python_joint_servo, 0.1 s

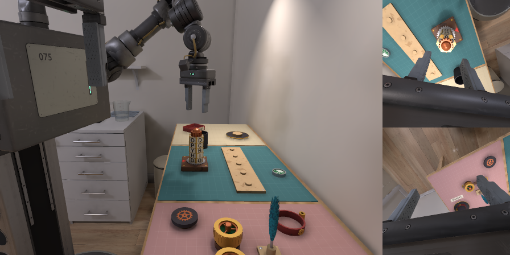R joints -26 141 50 117 -75 44 156, 420 -319 1125, 0 0 -100, 0 100 0, 110. L joints 135 23 -123 119 -58 29 -114, 451 179 1010, 0 0 -100, -89 45 0, 56. Torso joints 653. Base. Camera 609 -506 1138, -24 93 -27, 97 25 1
right.servo_j([-0.450, 2.469, 0.874, 2.038, -1.314, 0.771, 2.731])
right.gripper.move(0.110)
left.servo_j([2.349, 0.395, -2.153, 2.085, -1.013, 0.504, -1.983])
left.gripper.move(0.056)
torso.move(0.653)
base.move(0.000, 0.000, 0.000)

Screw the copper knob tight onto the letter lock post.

right.servo_j([-0.450, 2.469, 0.874, 2.037, -1.314, 0.771, 2.731])
left.servo_j([2.366, 0.395, -2.147, 2.075, -1.023, 0.532, -1.991])
